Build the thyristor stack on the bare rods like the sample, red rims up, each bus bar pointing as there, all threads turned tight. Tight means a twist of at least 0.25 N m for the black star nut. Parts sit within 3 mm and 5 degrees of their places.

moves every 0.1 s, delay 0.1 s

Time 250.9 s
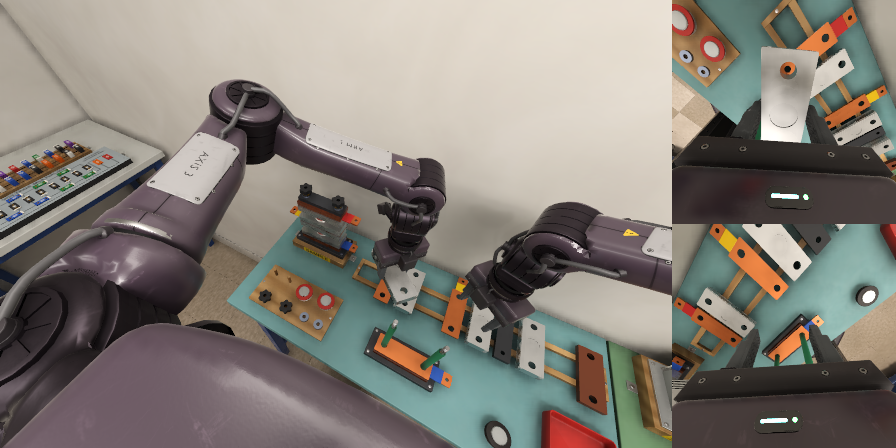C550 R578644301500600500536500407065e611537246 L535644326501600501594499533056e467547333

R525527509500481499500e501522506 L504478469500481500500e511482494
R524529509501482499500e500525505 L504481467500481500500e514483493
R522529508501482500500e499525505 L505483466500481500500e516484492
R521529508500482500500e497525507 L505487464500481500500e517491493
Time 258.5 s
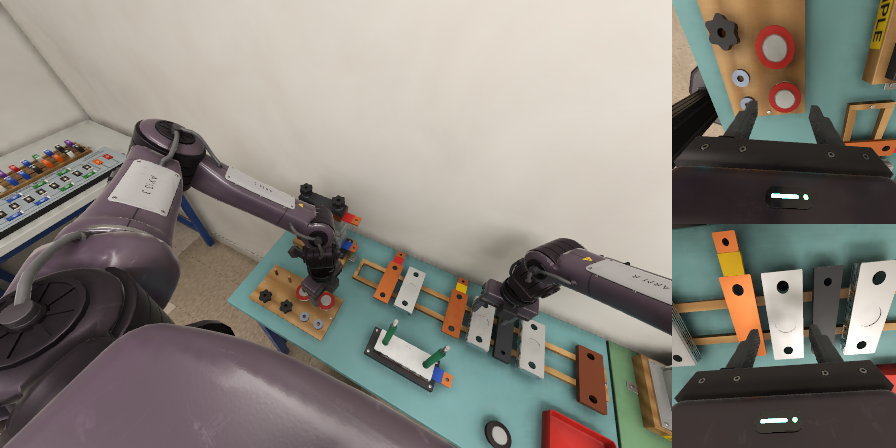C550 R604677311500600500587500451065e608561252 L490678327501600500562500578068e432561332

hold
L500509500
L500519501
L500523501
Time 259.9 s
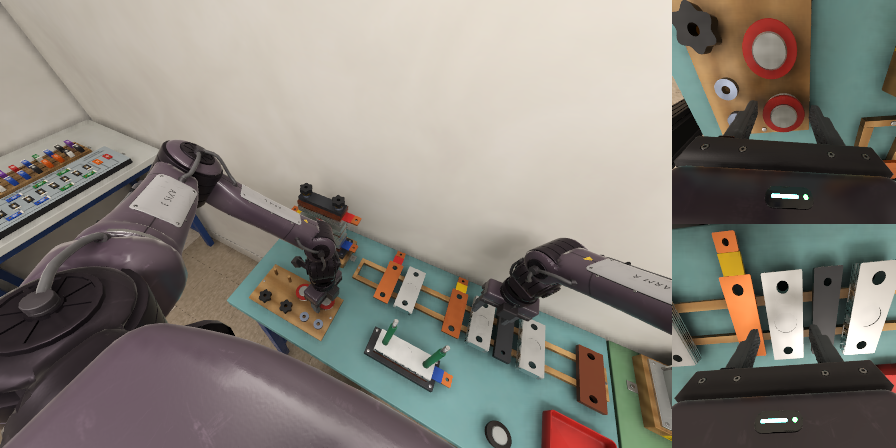C550 R604677311500600500587500451065e608561252 L490691328500600500562500578068e435570331

L500499499500500500460
L500499499500500500460
L500499499500500500490
L499499499500500500490
L499499499500500500490
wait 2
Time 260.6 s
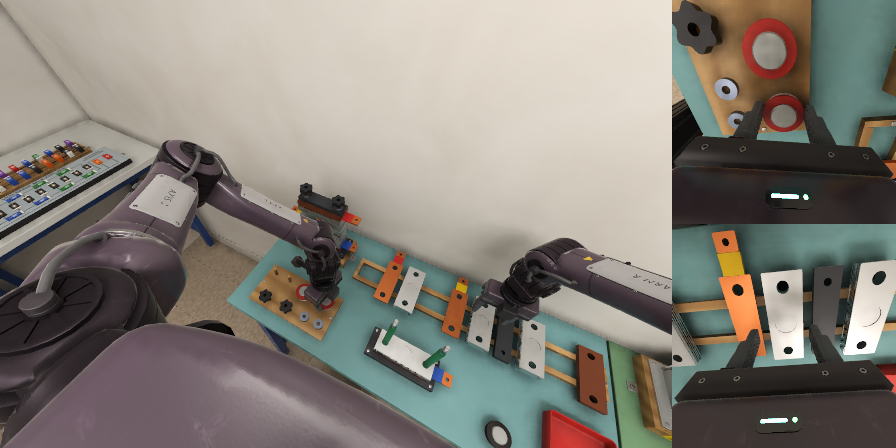C550 R604677311500600500587500451065e608561252 L490691328500600500562500578053e435570331

hold
L500499499
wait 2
L500490499
L500479499
L501465499500498500500
L503454497500496500500
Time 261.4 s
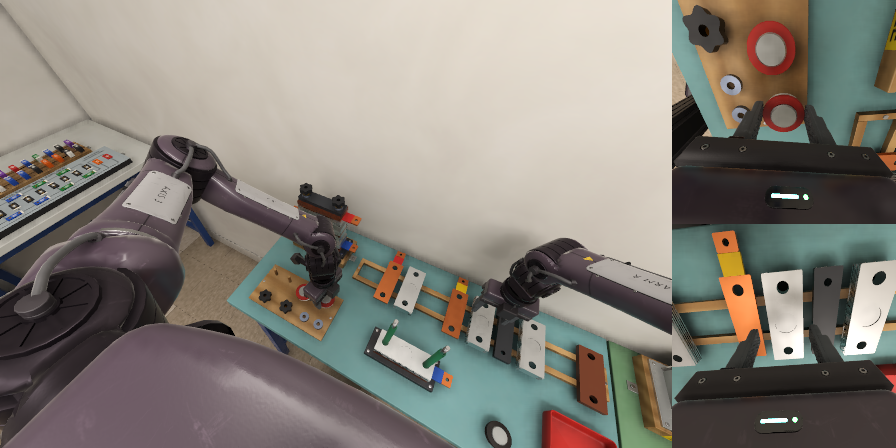C550 R604677311500600500587500451065e608561252 L490682327500600500562500579053e432566331

L507449493500495500500
L512449489500495500500
L519452485500494501500e511482505
L524456482500494501500e519483507
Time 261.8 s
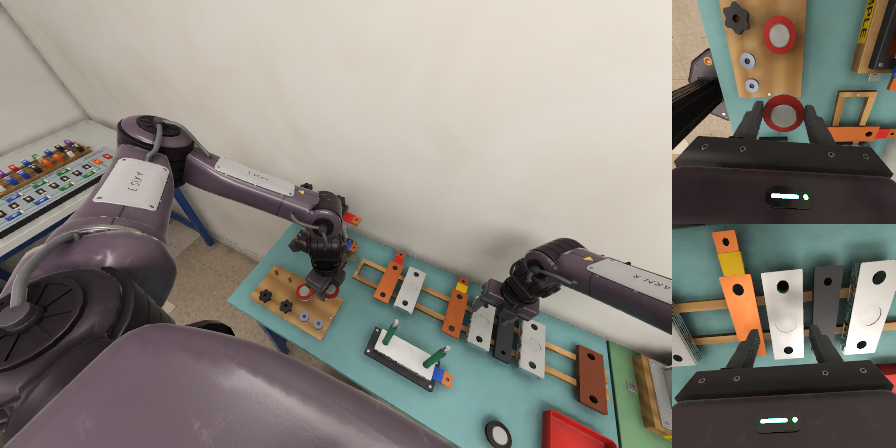C550 R604677311500600500587500451065e609561252 L495663324501600500556500583053e429559331

L529459479500494500500e526484507
Re498503503 L531461476500494500500e533480507
L533464474500494500500e540473505
L534467473500494500500e545467501
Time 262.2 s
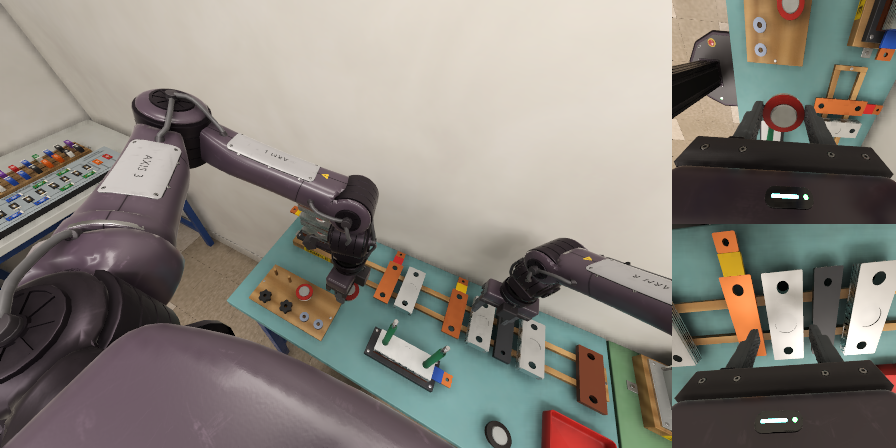C550 R604677311500600500587500451065e608561252 L507645315500600500548500588053e439551334

L535470472500494500500e547464496
L536472471500494500500e545471493
L538475471499494500500e545474489
L538480470499494500500e545481486
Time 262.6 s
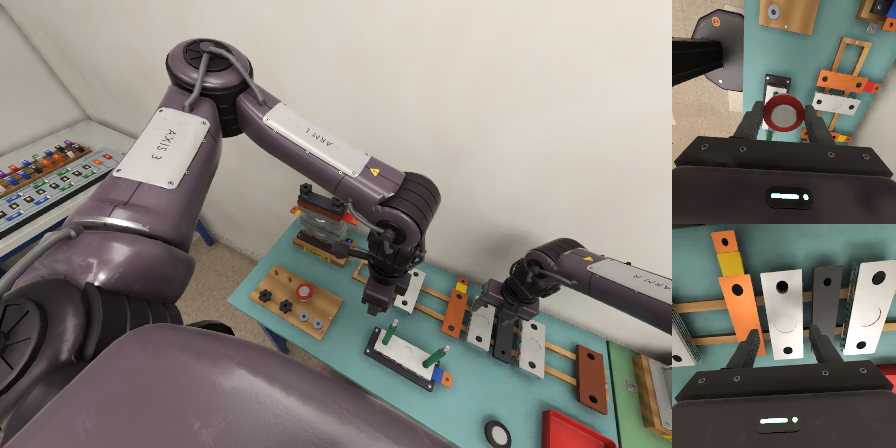C550 R604677311500600500587500451065e608561252 L523633303500600500540500592053e459537332

L538490471500495499500e544494486
L535502473500495499500e541506487
L526520480500494499500e535517490
L515537488500495499500e526525494
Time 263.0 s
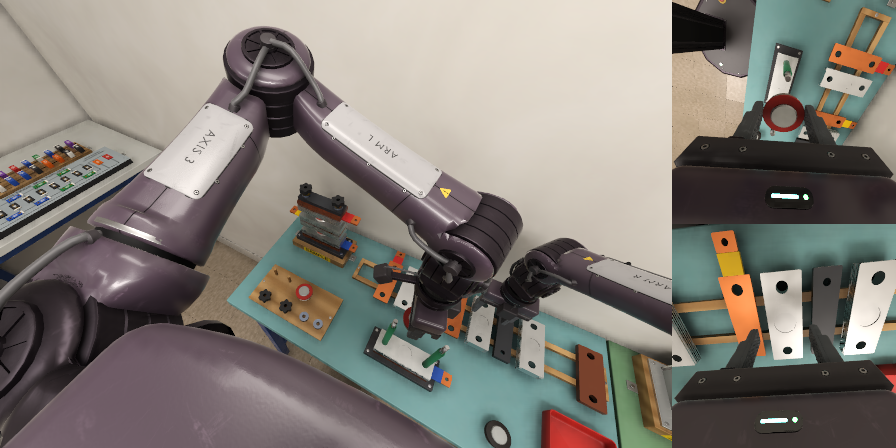C550 R604677311500600500587500451065e608561252 L539631291500600500532500595053e479532326

L506543495500497499500
L500543499500498499500
L497542500e506533500
L497542500500500500500e505532500
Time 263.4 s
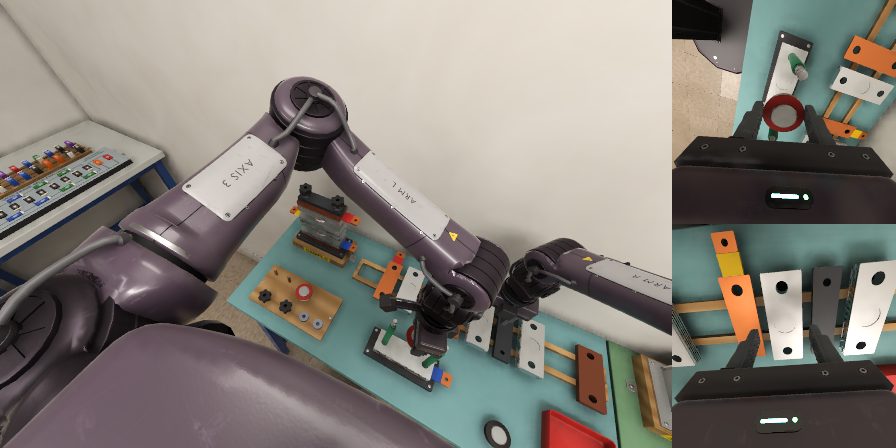C550 R604677311500600500587500452065e608561252 L542653289500600500527500596053e488548324

L498541499e508528496
L499539499e507524495
L499531500
L498521500
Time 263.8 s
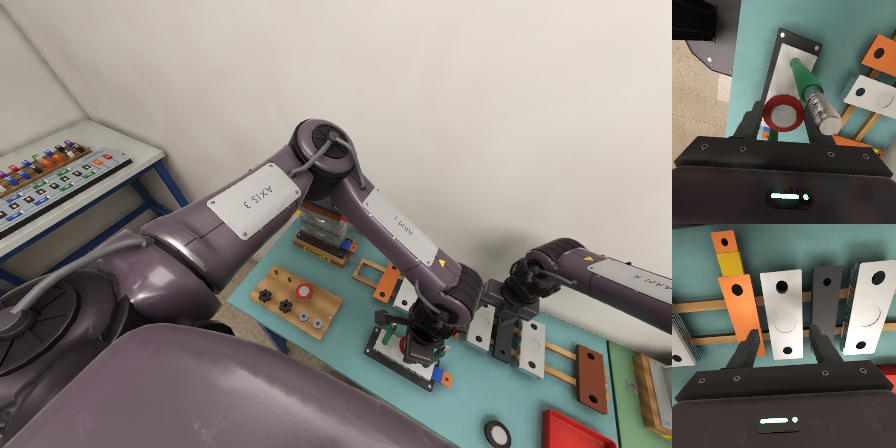C550 R604677311500600500587500451065e608561252 L542669289500600500527500596053e491557323

L498511500
hold
L498498499
hold
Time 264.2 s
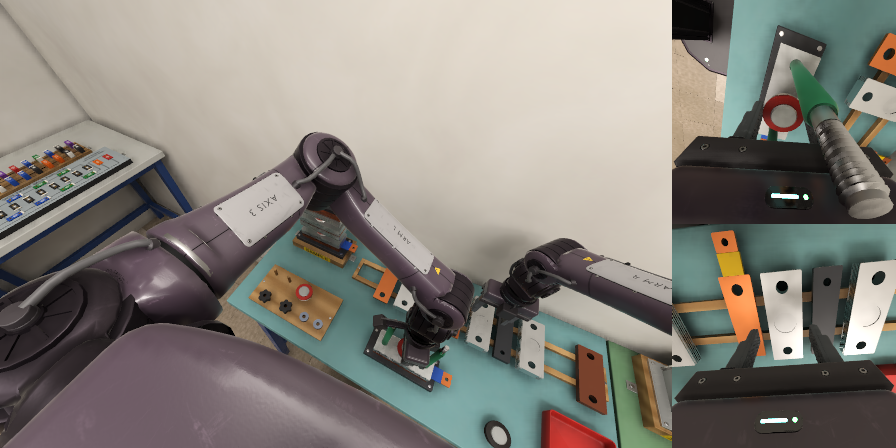C550 R604677311500600500587500451065e608561252 L542674289500600500527500596053e492561322

R499501499 L499499499
R499509499 L498502499
R499518498 L497506499
R499522498 L498507500
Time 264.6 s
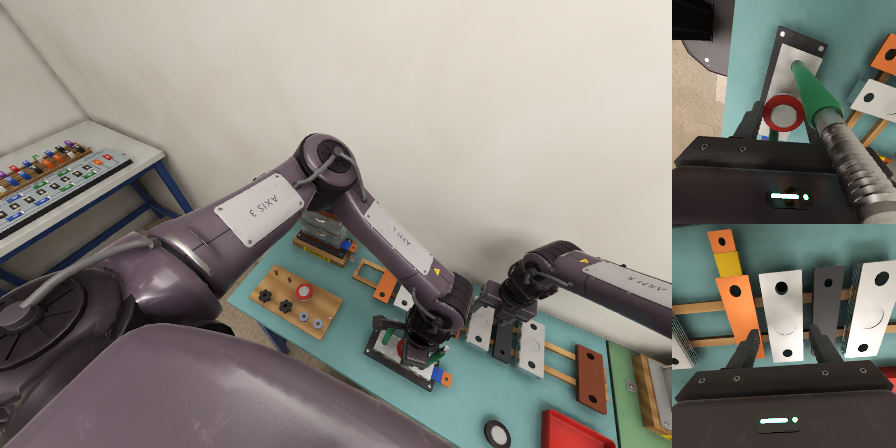C550 R604681311500600500587500451065e607562253 L542675289500600500527500596053e492562322

R499521499 L499506500
R499518499 L499505499
R499513499 L499505499
R499506499
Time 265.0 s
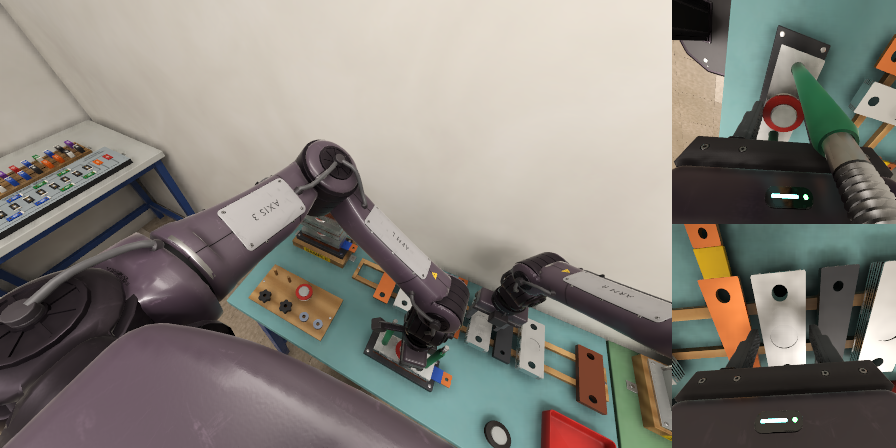C550 R604690311500600500587500451065e604569254 L542678289500600500527500596053e492564321

hold
hold
R499498499500500499460 L498500499500500500514
R499499499500500499460
R498499500500500500460 L499499500
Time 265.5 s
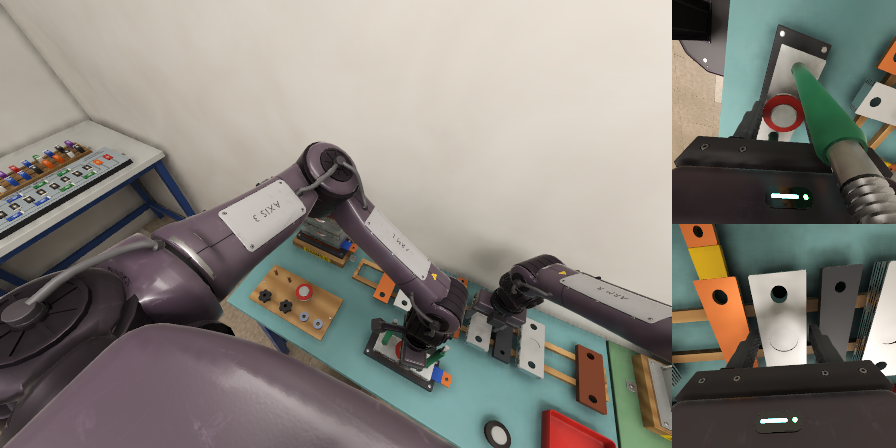C550 R604691311500600500587500451065e603570255 L542679289500600500527500596053e492565321

R498499499500500500460
R499499499500500500490
R499499499500500500490
R499499499500500500490
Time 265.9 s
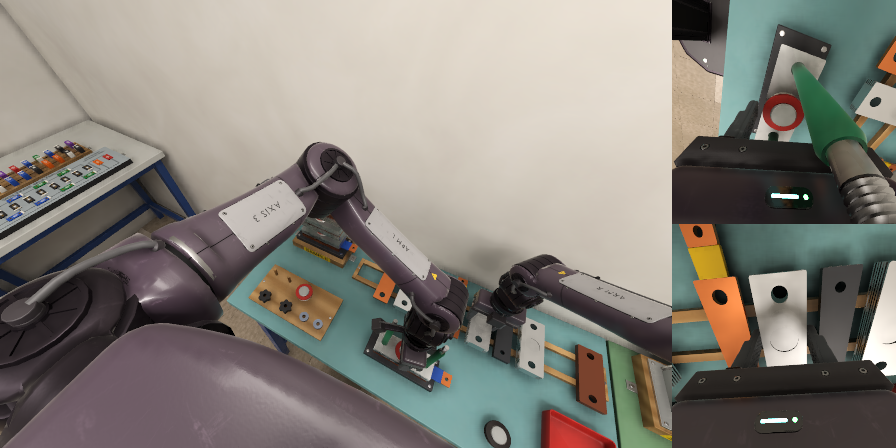C550 R604691311500600500587500451056e603570255 L542679289500600500527500596067e492565321

hold
hold
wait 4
L497500500
hold
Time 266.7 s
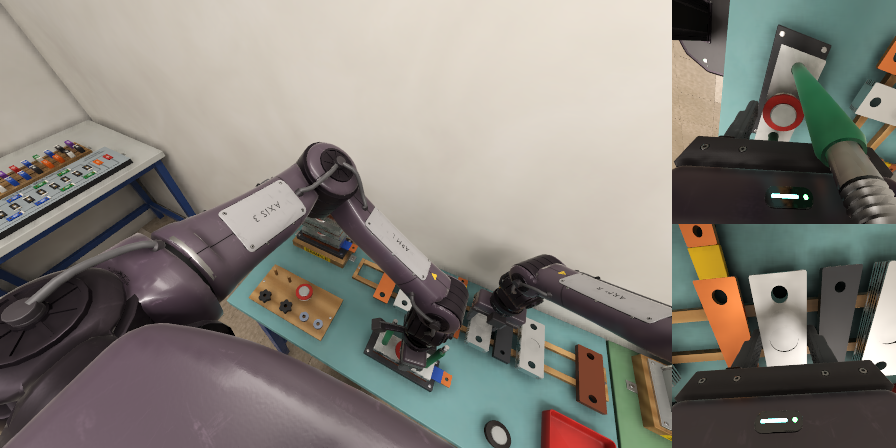C550 R604691311500600500587500451056e603570255 L542679289500600500527500596067e492565321

hold
hold
R498489500 L499485499
R498479500 L499470499e497480505
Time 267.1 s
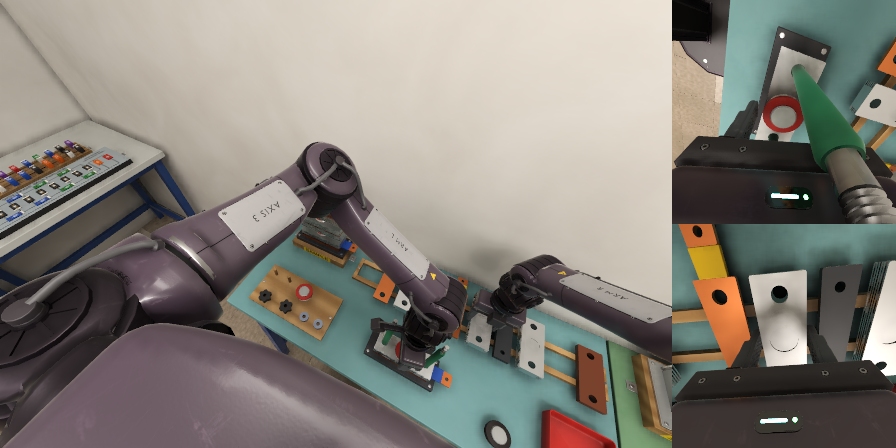C550 R604691311500600500587500451056e603570255 L542679289500600500527500596067e492565321

R498472500501504500500 L498458499e494472507
R495470497500508500500 L497452500e492470508
R491468495500512500500 L494454502500499500500
R486465495500517500500 L488463506
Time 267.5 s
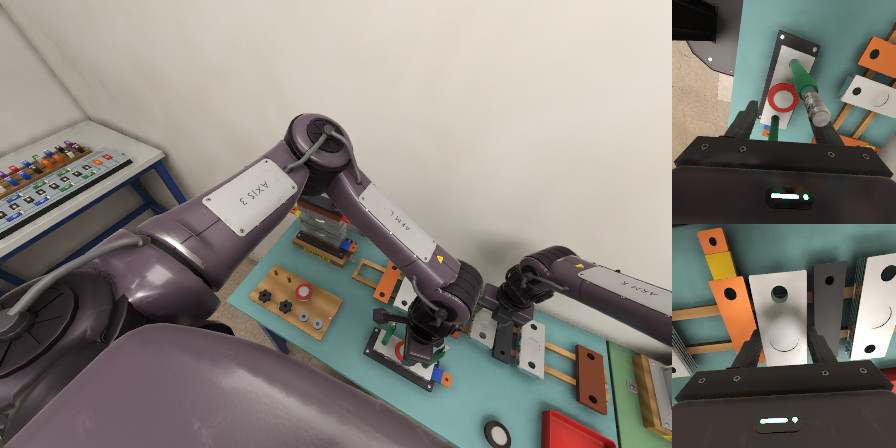C550 R603681311500600500584500446056e607564252 L541662289500600500527500596067e489553324

R483465494500519500500 L475478515500499500500
R481466493500518500500e506484494 L462492523500498500500
R479467492499518500500 L456503527500498500500
R478467492500519500500 L455510527500498500500e457498512
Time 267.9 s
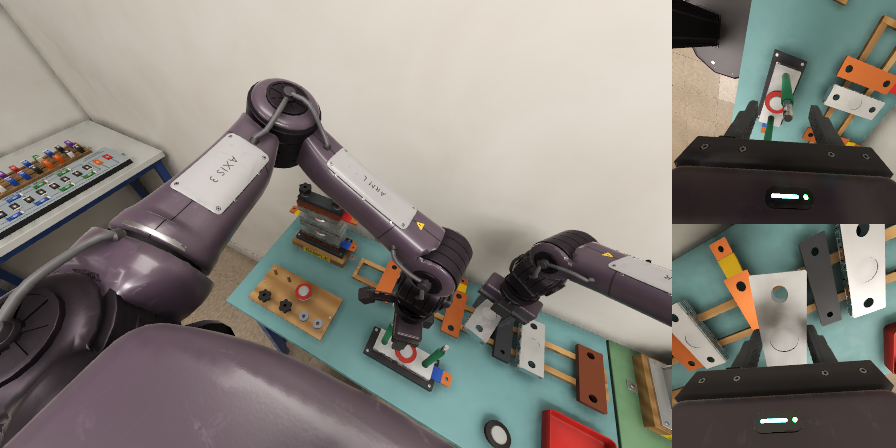C550 R597666308500600501567500426056e612557247 L531651295500600500525500597067e476546330

R478469491500519500500 L455515527500498500500e457500509
R477470490500519500500 L457516526500498500500
R476471490500519500500 L458517526500498500500e452511504
R475472489499519501500 L458519526500498500500e451520501
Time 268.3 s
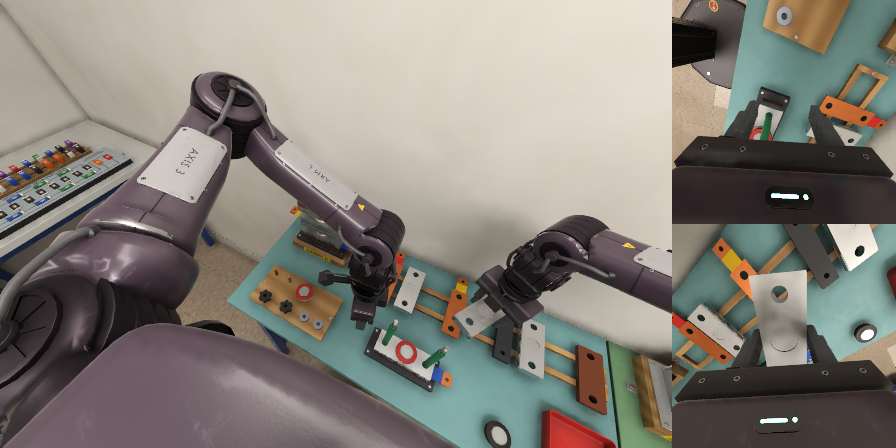C550 R588653305501600501542501409056e615552243 L513657308500600500522500598067e457547334

R474473490500519501500e498486503 L457520526500498500500e449523497
R472474490500518500500e495477506 L457520526501498500500e452519492
R470476488500518500500e493478508 L458520525501498500500e457515490
R470478487500519500500e492480508 L459520525500498500500e461514487
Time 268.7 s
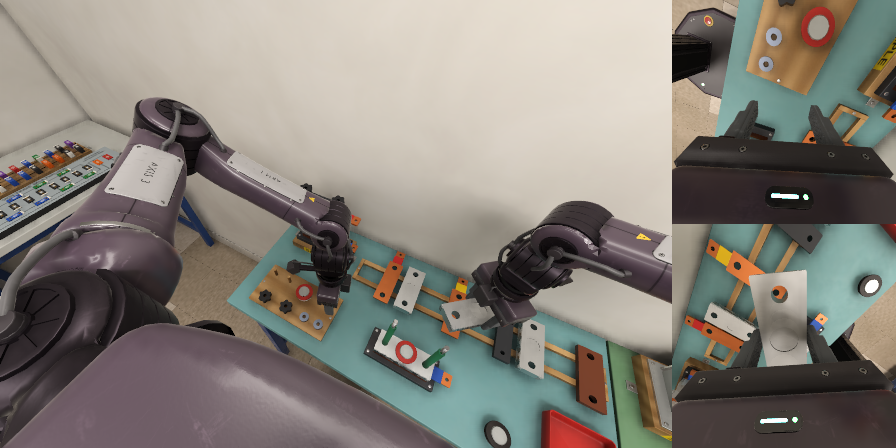C550 R577642300500600501515501401056e615546242 L494666320500600500519500598067e434555333

R470481487500519500500e491482509 L462519524500498500500e466513486
R469484487500519501500e489483511 L464518522501498500500e473510488
R467488486500519501500e488486513 L472513517e483506492
R467493485499519501500e488494514 L482508511500499500500
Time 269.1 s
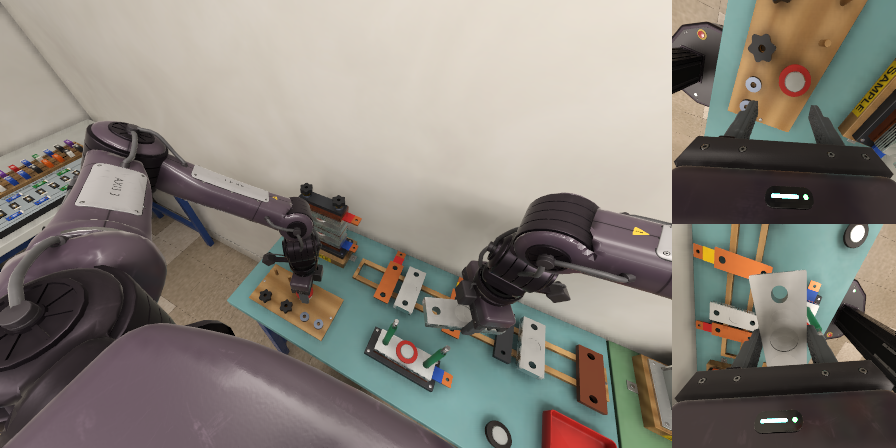C550 R563633295501600501485501401056e612537246 L477675331500600500516500599067e418560326

R468498486500518501500e489503515 L492503505
R471503487500517500500e487501517 L498500500
R477504489500513500500e486494515 L501499499
R485504492500509500500e490496510
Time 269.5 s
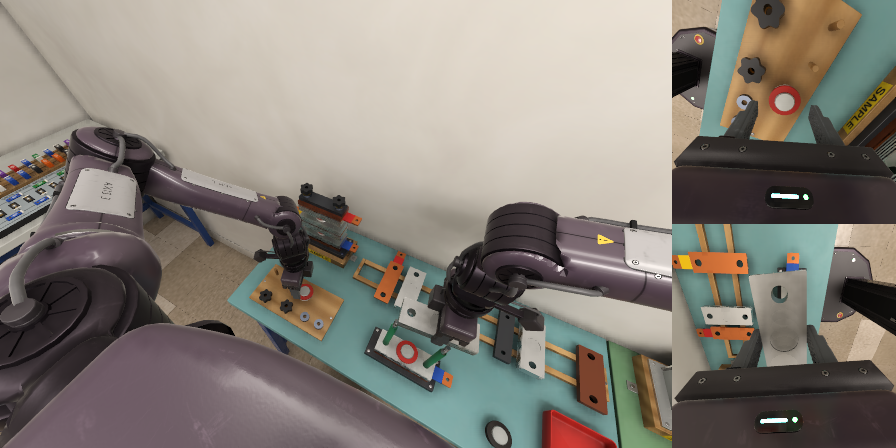C550 R549633290500600500459500409056e606536253 L472677334500600500515500599067e415560325

R493502495e497501504
R498499497500501501500e498501501
R501498499
hold
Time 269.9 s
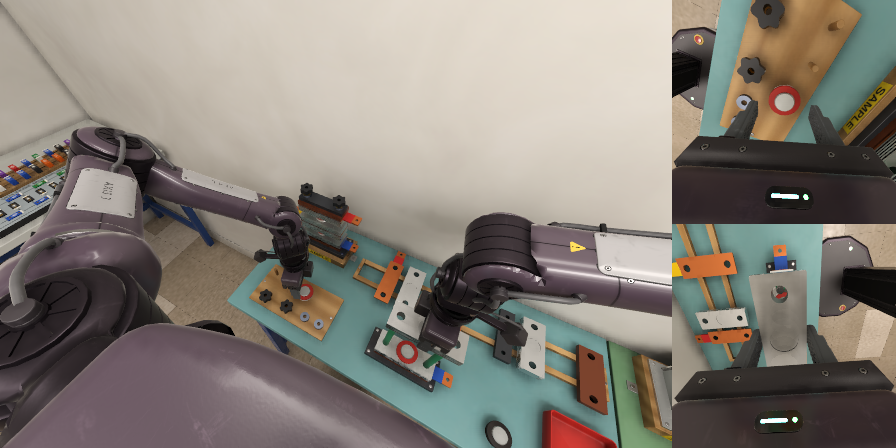C550 R545634288500600500451500413056e604535255 L472677334500600500515500599067e415560325

hold
hold
L500499498
L501499498
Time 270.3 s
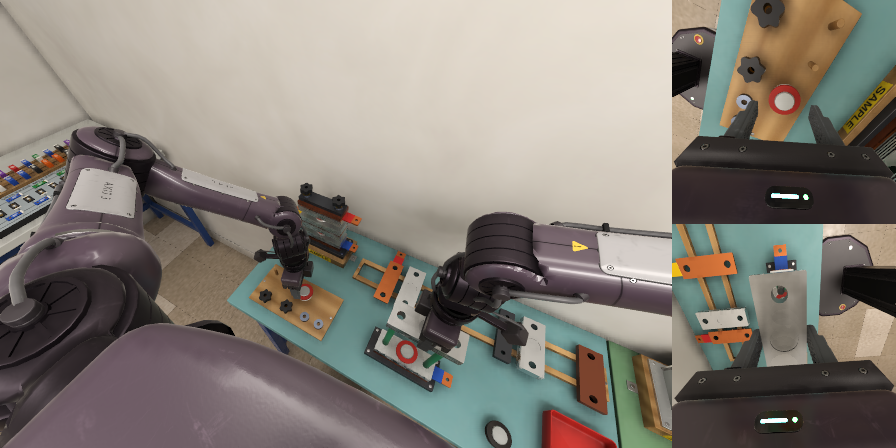C550 R545634288500600500451500413056e604535255 L472677334500600500515500599067e415560325

hold
hold
hold
R499501499
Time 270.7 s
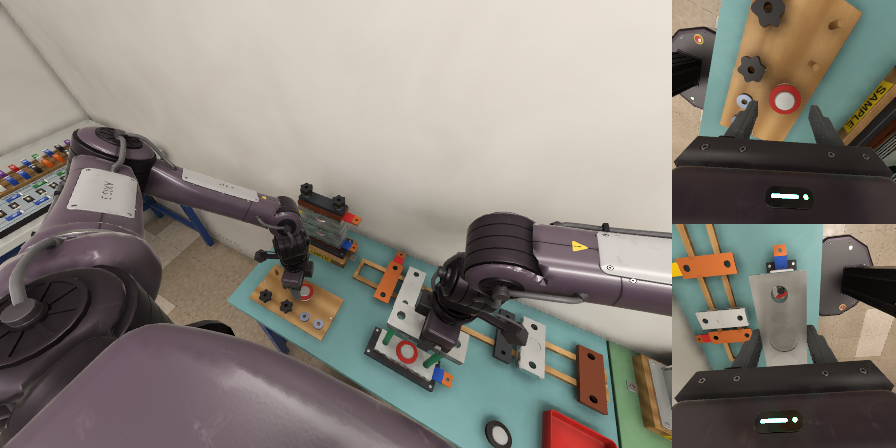C550 R545634288500600500451500413056e604535255 L472677334500600500515500599067e415560325

R498504499500500499500
R499507498
R500510498
R501516499
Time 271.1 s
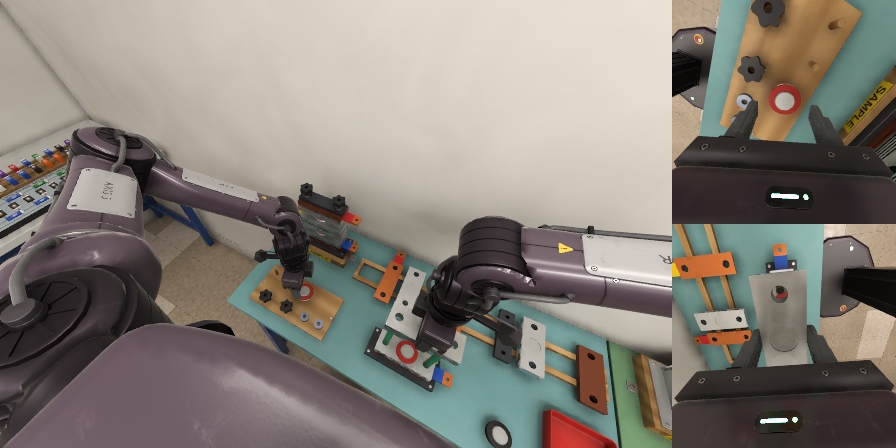C550 R545637288501600500451500413056e603536257 L472677334500600500515500599067e415560325

R501519499 L501499498
R500517498
R500514498
R501517498
